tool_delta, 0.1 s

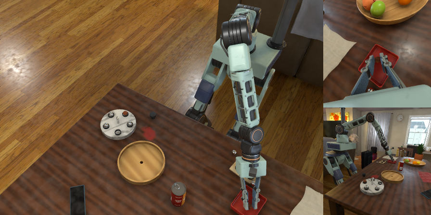R 329 1108 464, 5 81 -59, -100 0 -10, 20. Camera 1147, 0 76 65, 100 1 0

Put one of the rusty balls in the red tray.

R498499503500500500510
